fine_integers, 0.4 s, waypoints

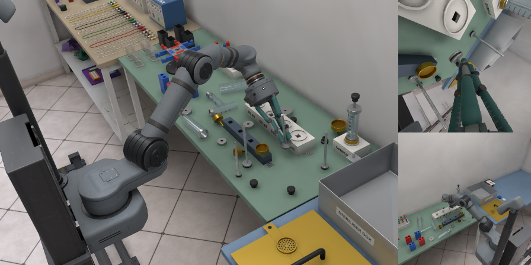R 661 -62 104, 2 -73 -68, 97 -16 20, 14. Base. Camera -36 -1043 1069, 30 74 -60, 88 -46 -13
66135,-6186,10384,19048,14707,-6207,1384,0,0,0

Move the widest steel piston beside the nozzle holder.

63102,-11490,7457,17103,14362,-10365,0,1,-2,0
